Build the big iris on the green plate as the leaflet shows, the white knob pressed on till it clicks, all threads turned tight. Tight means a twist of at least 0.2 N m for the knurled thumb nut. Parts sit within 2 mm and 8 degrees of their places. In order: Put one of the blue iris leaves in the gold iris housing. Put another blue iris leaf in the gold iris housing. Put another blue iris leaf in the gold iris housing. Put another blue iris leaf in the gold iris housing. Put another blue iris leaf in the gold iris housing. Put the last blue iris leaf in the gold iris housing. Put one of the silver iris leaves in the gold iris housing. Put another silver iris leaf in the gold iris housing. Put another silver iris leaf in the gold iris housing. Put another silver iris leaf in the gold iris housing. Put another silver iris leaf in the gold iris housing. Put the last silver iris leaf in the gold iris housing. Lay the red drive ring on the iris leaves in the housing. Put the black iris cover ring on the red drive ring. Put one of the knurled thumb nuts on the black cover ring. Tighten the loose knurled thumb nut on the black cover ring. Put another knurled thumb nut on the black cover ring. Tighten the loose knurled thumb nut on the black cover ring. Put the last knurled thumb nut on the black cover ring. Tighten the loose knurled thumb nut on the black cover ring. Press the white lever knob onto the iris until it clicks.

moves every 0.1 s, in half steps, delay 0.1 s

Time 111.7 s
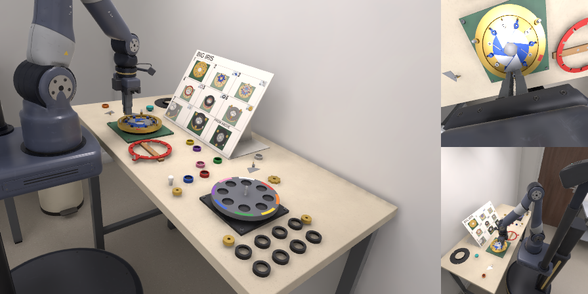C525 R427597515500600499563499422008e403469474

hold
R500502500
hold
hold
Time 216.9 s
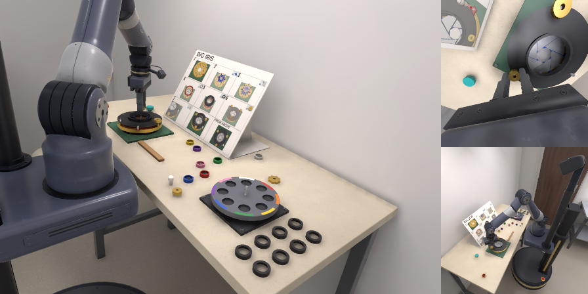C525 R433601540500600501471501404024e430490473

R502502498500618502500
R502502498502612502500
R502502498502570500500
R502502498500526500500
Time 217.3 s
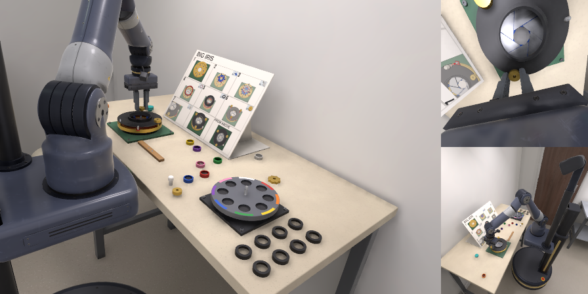C525 R433601540500600501410501456024e430490473

hold
hold
R502502498500500500510
R502502498500490500507
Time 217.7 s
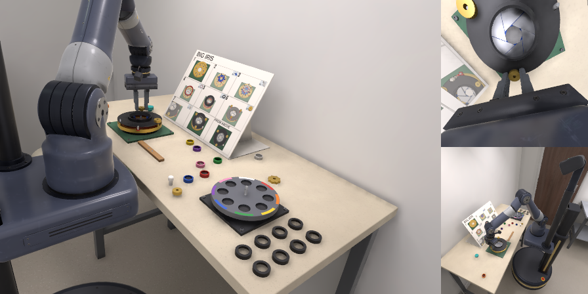C525 R433601540500600501408500461024e430490473

R500500498500448498500
R500498498500406498500
R500498498500386500500
R502498500500382500500
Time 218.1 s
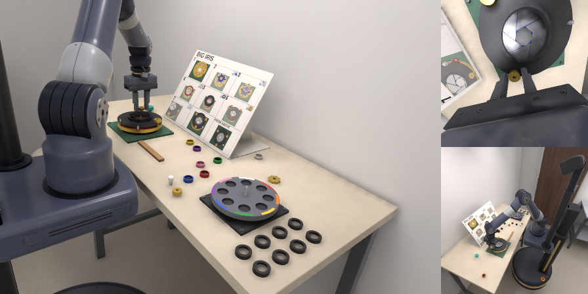C525 R433601540500600501437501422031e430490473

R502498500500384500500
R500500498500382500500
R500500498500382500500
R500498498500382498500
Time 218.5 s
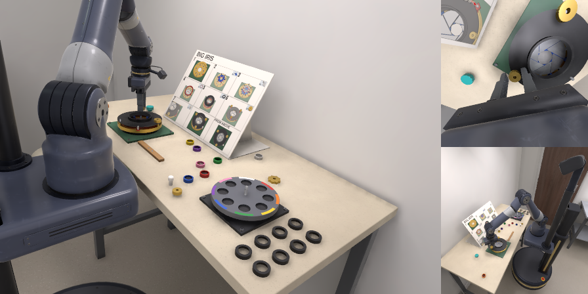C525 R433601540500600501522501402031e430490473

R500498498500382498500
R500498498500382500500
R502498498500382500500
R502498498500382500500
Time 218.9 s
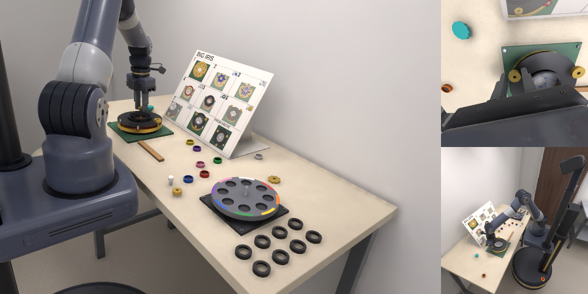C525 R433601540500600501590500456031e430490473

R500500498500382500500
R500500498500382498500
R500498498500380498500
R500498498500382500500
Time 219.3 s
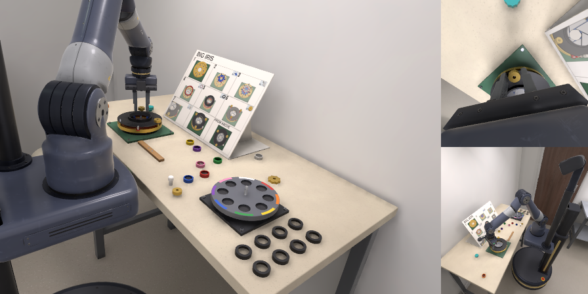C525 R433601540500600501590499543031e430490473

R502498498500382500500
R502500498500382500500
R500500498500380500500
R500498498500382498500
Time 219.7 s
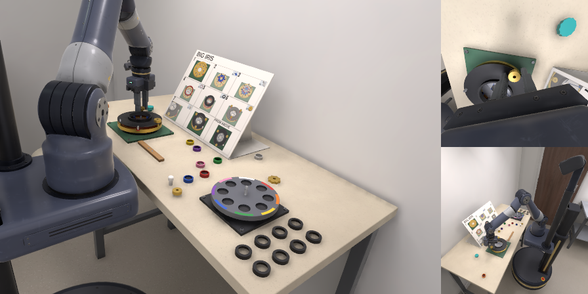C525 R433601540500600501523499597031e430490474

R500498498500382498500
R500498498500382500500
R502500498500382500500
R502500498500390500469
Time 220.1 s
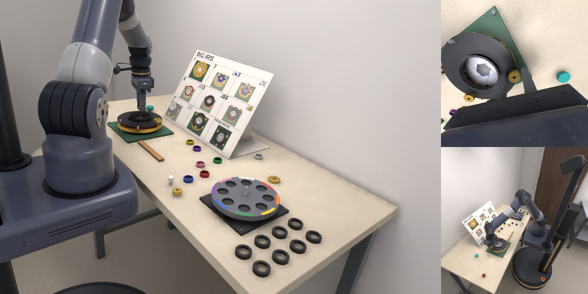C525 R433601540500600501438500578031e430490474

R500498498500432500500
R500498500500486500500
R500498498500548500500
R500498498500594500500
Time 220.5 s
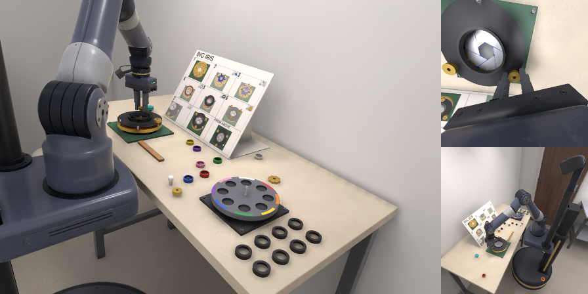C525 R433601540500600500415500553024e430490474

R500498498500614500500
R500498498500618500500
R500498498500618500500
R500498498502620500500
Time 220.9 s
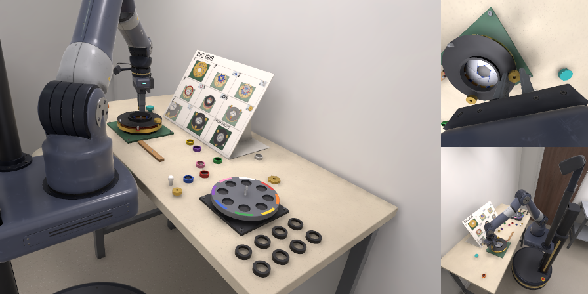C525 R433602540500600500485500599024e430490474

R500498498502618500500
R500498498500618500500
R500498498500618500500
R500498498502618500500
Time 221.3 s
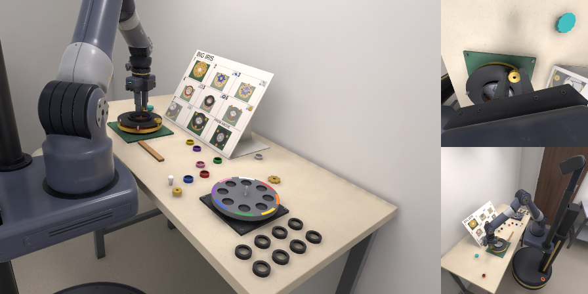C525 R433602540500600500568500574024e430490474

R500498498502618500500
R500498498500618500500
R500498498500618500500
R502498498500618500500
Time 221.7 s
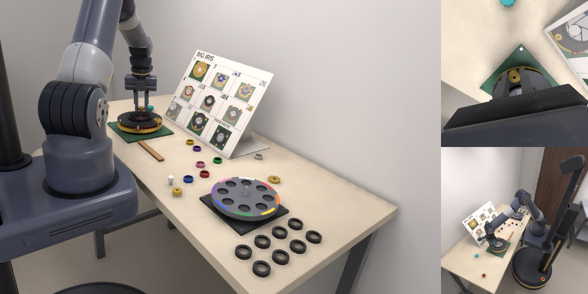C525 R433602540500600500600500493024e430490474

R502498498500618500500
R500498498500620500500
R500498498500618500500
R500498498500618500500
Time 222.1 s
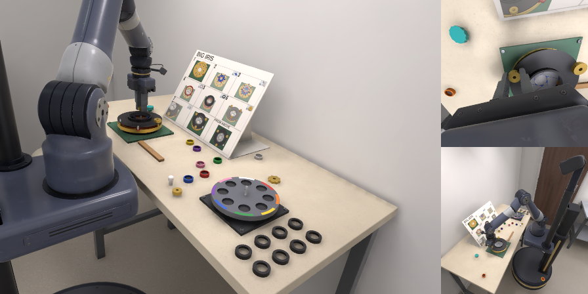C525 R433602540500600500556501417024e430490474

R500498498500618500500
R502498498500618500500
R502498498500618500500
R502498498500618500500
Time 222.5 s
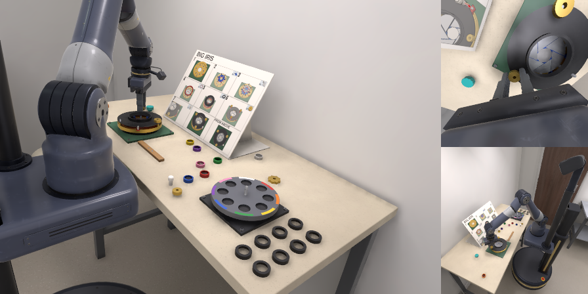C525 R433602540500600501471500404024e430490474

R500498498500618500500
R500498498500610500510
R500498498500568500507
R502498498500524500500
